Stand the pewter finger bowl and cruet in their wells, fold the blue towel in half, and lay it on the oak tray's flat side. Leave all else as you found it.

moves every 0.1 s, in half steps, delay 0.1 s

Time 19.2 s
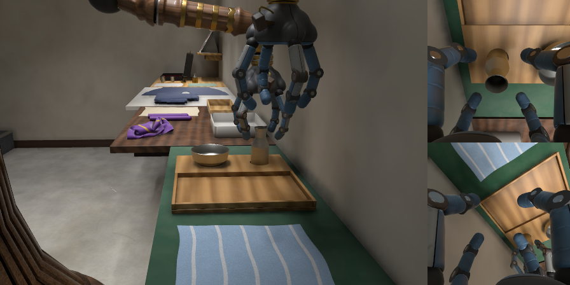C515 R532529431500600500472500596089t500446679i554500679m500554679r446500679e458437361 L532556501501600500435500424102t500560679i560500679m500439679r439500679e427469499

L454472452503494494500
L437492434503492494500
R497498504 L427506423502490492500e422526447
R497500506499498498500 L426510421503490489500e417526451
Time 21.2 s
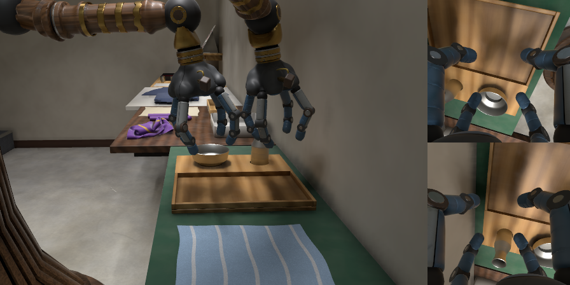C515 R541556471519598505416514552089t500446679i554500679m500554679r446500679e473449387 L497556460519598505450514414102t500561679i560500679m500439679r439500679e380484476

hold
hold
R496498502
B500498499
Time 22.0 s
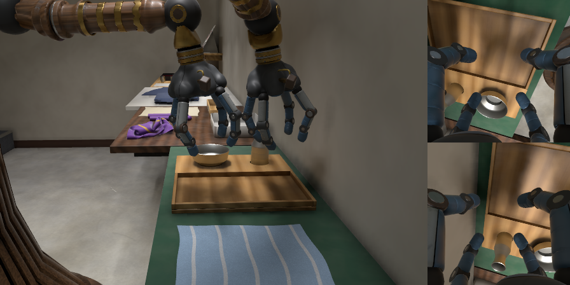C515 R542556462520598504417515554089t500446679i554500679m500554679r446500679e473449376 L498556452519598504448514416102t500561679i560500679m500439679r439500679e383484468

B506459474
B507456472
B507455471
B506456472
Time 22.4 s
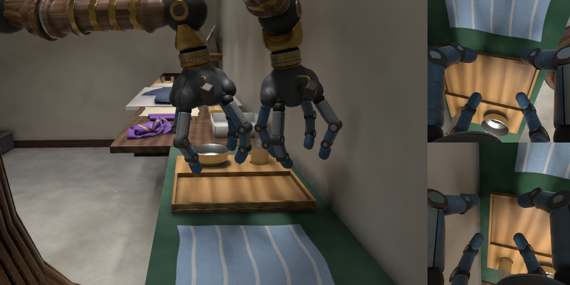C515 R547556427520598503422514560089t500446679i554500679m500554679r446500679e470449347 L502556421520598503441514420102t500561679i560500679m500439679r439500679e388484447

B506459474
B505464476
B504471481
B503479487
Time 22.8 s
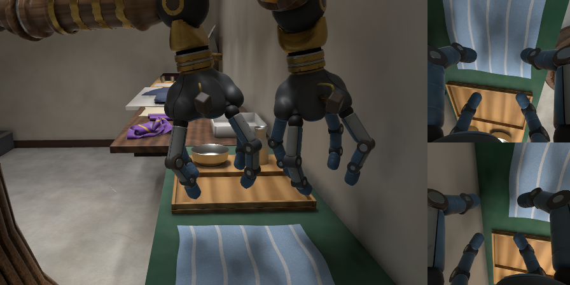C515 R548556396520598501427514566089t500446679i554500679m500554679r446500679e466449324 L503556393520598502435514425102t500561679i560500679m500439679r439500679e391484429

B502488492
hold
hold
hold
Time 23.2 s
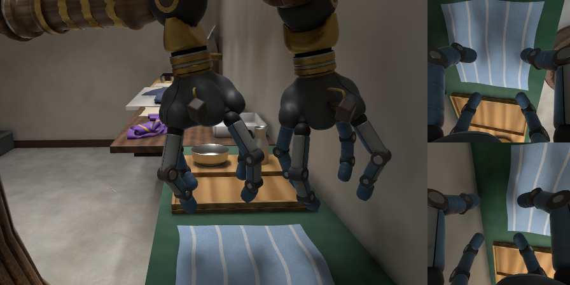C515 R548556388520598501428514568089t500446679i554500679m500554679r446500679e465449319 L503556386520598501434514426102t500561679i560500679m500439679r439500679e391484426

hold
hold
hold
hold
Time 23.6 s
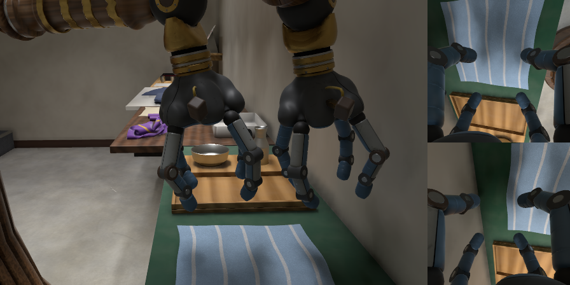C515 R548556388520598501428514568089t500446679i554500679m500554679r446500679e465449319 L503556386520598501434514426102t500561679i560500679m500439679r439500679e392484426

hold
hold
R497510504 L497510504
R498526501 L499526503
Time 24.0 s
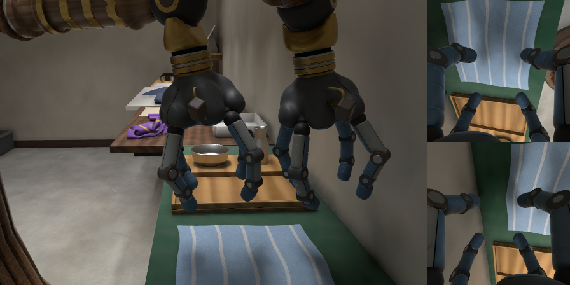C515 R548556388520598501428514568089t500446679i554500679m500554679r446500679e465450320 L503556386520598501434514426102t500561679i560500679m500439679r439500679e392484426

R499548503 L499548503
R502564504 L499564503
R500574504 L501572506
R499572503 L498572505
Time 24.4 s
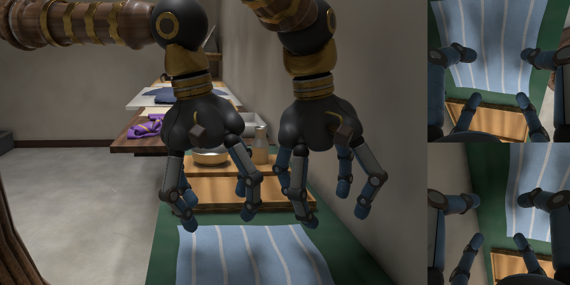C515 R549569389520598501428514568089t500446679i554500679m500554679r446500679e465458325 L503569387520598502434514426102t500561679i560500679m500439679r439500679e395487429

R497562504e502532526 L497562504
R496548502 L497550504
R498534501 L496536502e518498504
R496524502 L498524501
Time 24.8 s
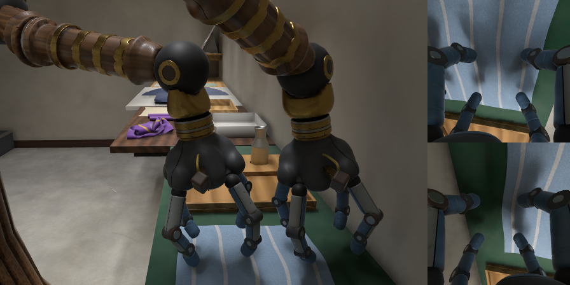C515 R549582389520598501428514568089t500446679i554500679m500554679r446500679e465464329 L503582387520598502434514426102t500561679i560500679m500439679r439500679e398489432

R496514502 L497512499
R498506501 L497506504
R498502501500500500500
hold
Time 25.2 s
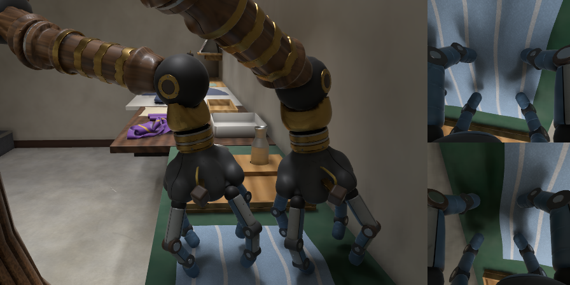C515 R548585389520598501428514568088t500446679i553500679m500554679r446500679e465465330 L503585387520598501434514426102t500560679i560500679m500439679r440500679e399489432

hold
R496500502t500503500i498500500m501497500r503500500 L495502503t500497500i497500500m500503500r503500500
Rt500505500i496500500m501495500r505500500 L494500501t500495500i494500500m500505500r505500500
R494500501t500505500r505500500 L492500502t500495500m500505500
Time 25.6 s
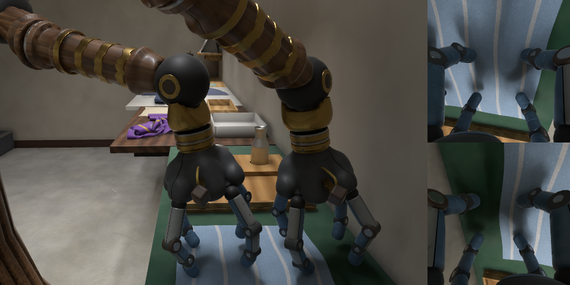C515 R548585389519598501428514568086t500447679i553499678m499553679r447500679e465465330 L503585387519598501434514426099t500559679i559500679m500440679r441499679e399489432

R494500501t500505500i496501500m500495500r505500500 L493500504t500495500i494500500m500505500r505501500
R492500502t500505500i496501500m500496500r505500500 L493500504t500495500i494500500m500505500r505501500
R492500502t500505500i496501500m500496500r505500500 L495500503t500495500i494500500m500505500r505501500
R494500501t500505500i496501501m501496501r505500500 L495500503t500495500i494500500m500505500r505500500
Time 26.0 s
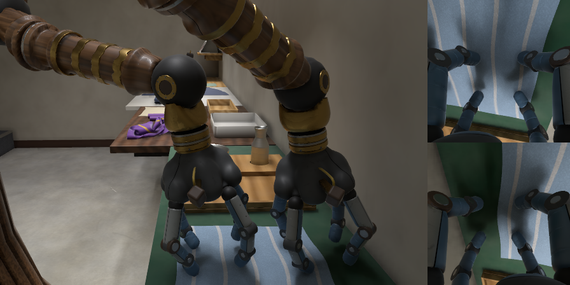C515 R547585389520598501428514568073t500454679i548499678m499547678r453500679e464465329 L502585387520598501434514426087t500553679i552500679m500446679r447500679e397490432

R494500501t500505500i496501501m501496501r505500500 L495500503t500495500i494500500m500505500r505500500
R492500502t500505500i496501500m501496500r505500500 L493500504t500495500i494500500m500505500r505500500
Rt500505500i495501500m501494500r505500500 L493500504t500495500i494500500m500505500r505500500
R492500502t500505500i495501500m501495500r505500500 L494500501t500495500i494500500m500505500r505500500
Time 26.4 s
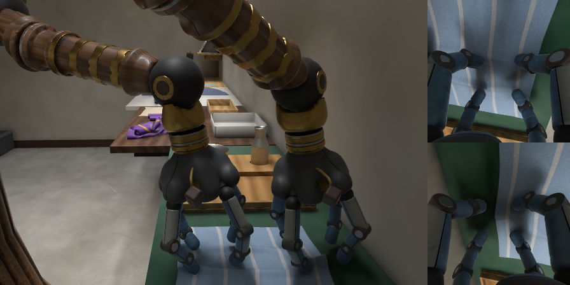C515 R546586389520598501428514568062t500461679i544499679m499542679r459500679e463465329 L501585387520598501434514426075t500547679i545500679m500452679r452500679e396490433

R492500502t500505500m501495500r505500500 L494500501t500495500i494500500m500505500r505500500
R494500501t500505500i496501500m501495500r505500500 L494500501t500495500i494500500m500505500r505500500
R494500501t500505500i496501500m501495500r505500500 L494500501t500495500i494500500m500505500r505500500
R492500502t500505500i496501500m500495500r505500500 L495500503t500495500i494500500m500505500r505500500
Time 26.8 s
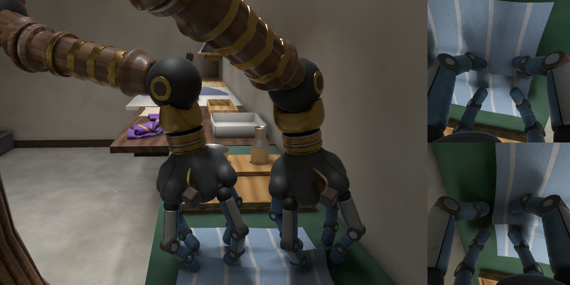C515 R545586389520598501428514568050t500467679i539499679m500536679r465500679e463465328 L500585386520598501434514426063t500541679i538500679m500458679r458500679e396490433

R492500502t500505500i496501500m500495500r506500500 L493500504t500495500i494500500m500505500r505500500
R494500501t500505500i496501501m500495500r506500500 Lt500495500i494500500m500505500r505500500
R494500501t500505500i496501501m501495500r506500500 L495500503t500495500i494500500m500505500r505500500
R492500502t500505500i496501500m501495500r506500499 L495500503t500495500i494500500m500506500r505501500
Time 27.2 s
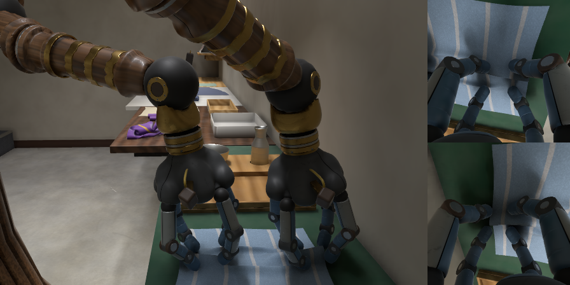C515 R544586388520598501428514568038t500473679i534499679m499531679r472500679e462466328 L499586387520598501434514426051t500534679i531500679m500464679r464499679e395491433

Rt500505500i495501500m500495500r506500500 L494500501t500496500i494500499m500506500r505501500
R495500503t500505500i495502500m500495500r505500500 L494500501t500496500i494500499m500506500r505501500
R493500504t500505500m500495500r505500500 L494500501t500496500i494500500m500506500r505500500
R492500502t500505500i495501500m500495500r506500500 L494500501t500496500i495500500m500506500r505500500
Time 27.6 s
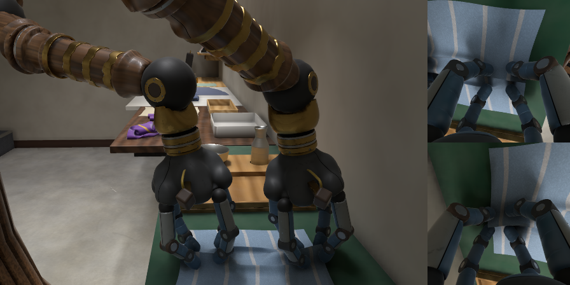C515 R543586389520598501428514568026t500479679i528499679m500525679r478500679e462466327 L498586387520598501434514426039t500529679i524500679m500470679r470500679e394491433

R494500501t500505500i495501500m500495500r506500500 L494500501t500496500i495500500m500506499r505500500
R494500501t500505500m500495500r506500500 L495500503t500496501i494500500m500506500r505501500
R494500501t500505500i495501500m501495500r506500499 L495500503t500496501i495500500m500506500r505501500
R494500501t500505500i496501500m501495500r506500499 L494500501t500495500i494500500m500505500r505501500
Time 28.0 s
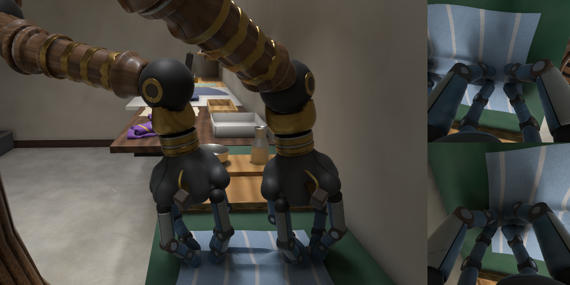C515 R542586389520598501428514568014t500485679i522499679m499519679r484500680e461466327 L498586387520598501434514426026t500523679i518500679m500477679r475500679e393492433

R494500501t500506499i496501500m501495499r507500499 L492500502t500495500i494500500m500506500r506500500
R494500501t500507499i496501500m501495500r507499499 Lt500495500i494500500m500506500r506500500
Rt500507499i496501501m501495500r503499499 L494500501t500495500i493500499m500506500r506500500
R496500502t500503498i496501500m500494500 L494500501t500495500i493500500m500507500r506500500
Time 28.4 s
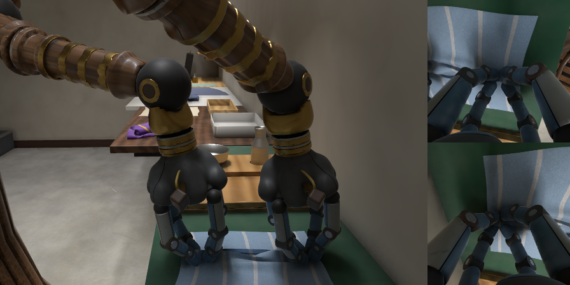C515 R541586388520598501428514568008t500488681i518499679m499515679r485501682e460466326 L497586387520598501434514426014t500517679i512500680m500483680r481500679e392492434

Ri494501499m500499499 L494500501t500495500i492500501m500507499r506501500
Ri493501499 L494500501t500495499i491500499m501508498r506501499
L494502501t500494499i491500497m501511499r507501499
Ri494501500 Lt500493499i495500498m502509499r508502499
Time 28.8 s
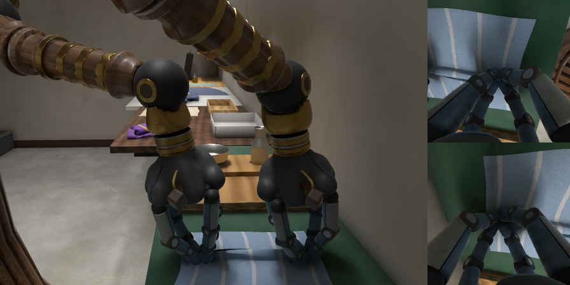C515 R541586388520598501428514568007t500488680i514499679m499514679r484502681e460466326 L496586386520598501434514426009t500513680i509501683m498485682r486498680e391492434

Ri494500500 Lt500492496i485499493m502515492r511502494
Ri493500500 Lt500480488i466499480m502532478r528503482
Ri491500500 L497502504t500470479i450499464m502547463r542503467
R500498504i490500499 L497496504t500467476i447499458m503550459r544503463
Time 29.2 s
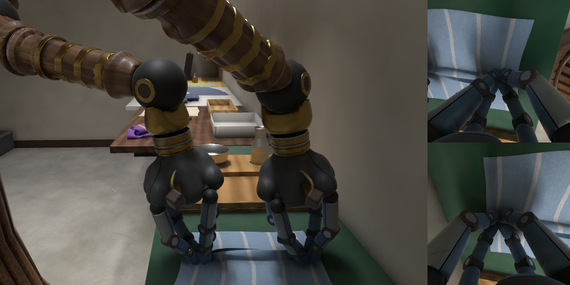C515 R541586388520598501428514568008t500488680i510500681m498516680r485501681e460466326 L495586386520598501434514426005t500512680i508501683m497487683r488497680e391492434

R500492504t500514492i481500487m502482490r521499488 L497490504
R499478503t500525484i466500471m502467477r536499475 L498478501
R499464503t500532477i456500458m502457466r545499463 L498466501t500470479i451499463m502547463r541503468
R496456502t500529480i460501465m502463472r541497468 L496458502t500475484i458499472m502540472r534503476
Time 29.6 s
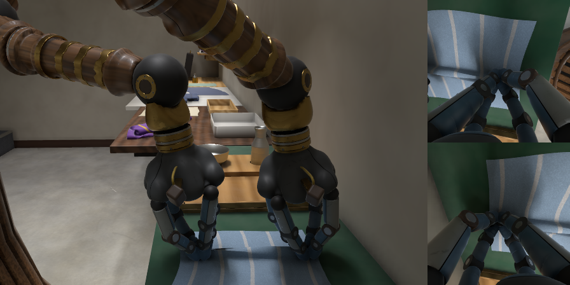C515 R541583389520598501428514568005t500488680i508499681m498513678r488503680e460464324 L496583387520598501434514426004t500511680i507501683m498488682r489497680e390492433

R496456500t500531477i457502462m502461469r542496465 L496458502t500481489i467499480m502531480r526503483
R496466502m501461469 L498466501t500483490i470499482m502529482r523503485e501486486
R498478501 L499476503i470499483r524503485
R499488503t500529479i459502465m501463472r539496469 L499488503
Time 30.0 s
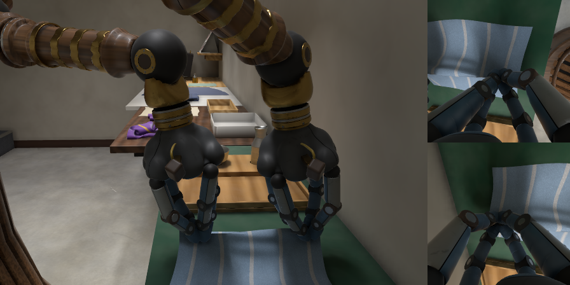C515 R540575389520598501428514568004t500489679i508498680m499513678r489504679e460460321 L496575386520598501434514426005t500511680i508501683m498487683r488497680e388490431

Rt500524485i466502474m501470480r532496477
Rt500518489i474502482m501478487r524496484
Rt500516491i477502485m501480489r521496487
Ri476502484
